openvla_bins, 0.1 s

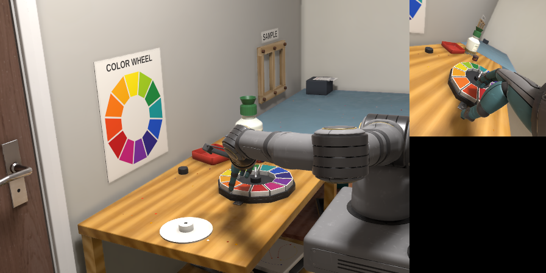R 87 114 1267, -18 80 57, 50 -42 76, 62, tips 13 2 105, 18 76 106, 4 77 105. Base. Camera 552, -6 -96 -29

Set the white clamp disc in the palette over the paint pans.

113 133 116 122 103 107 197 128 128 128 128 128 128 128 128 128 128 128 128
